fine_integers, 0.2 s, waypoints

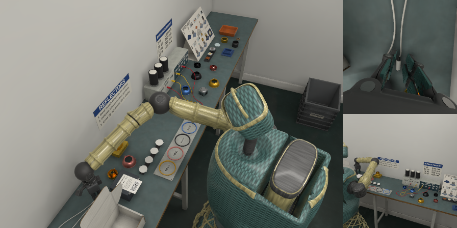R 628 430 35, 0 -1 -100, 94 -34 0, 26. Base. Camera -127 686 1322, 44 -53 -72, -79 -61 -5
62779,43025,3509,25681,18058,-116,2570,0,0,0

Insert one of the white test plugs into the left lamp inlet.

62796,43028,2086,25657,18085,-62,2573,-3,0,-1
